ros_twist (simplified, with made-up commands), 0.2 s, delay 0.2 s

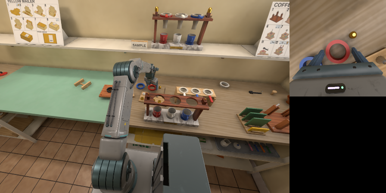R -43 -688 887, -14 -22 -96, -86 50 1, 90. Base. Head -83 46. Camera -67 70 1533, 8 -69 -72, -99 -12 0

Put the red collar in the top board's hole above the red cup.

twist: {linear: {x: 0.000, y: 0.000, z: 0.049}, angular: {x: 0.00, y: 0.00, z: 0.00}}
gripper: {position: 0.068}
cmd_vel: {linear: {x: 0.000, y: 0.000}, angular: {z: 0.00}}
head: {pan: 0.00, tilt: 0.00}
